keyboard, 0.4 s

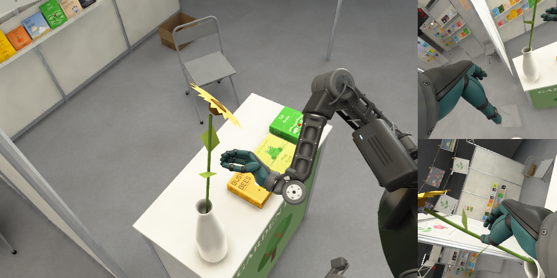R -30 857 613, -97 -26 -5, -10 18 98, 20, tips 15 29 124, 21 64 125, 4 64 126, -13 64 122. L 56 811 201, -2 100 4, 94 3 -33, 96, tips 15 12 123, 21 -106 124, 4 -106 125, -13 -107 122. Base. Camera 2452, -7 77 63, 100 10 0

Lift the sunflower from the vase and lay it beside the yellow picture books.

R> a23 r6 s2 i1 x20 thumb 3 29 -8 index 0 -21 -4 middle 0 -14 -2 ring 0 -3 -1
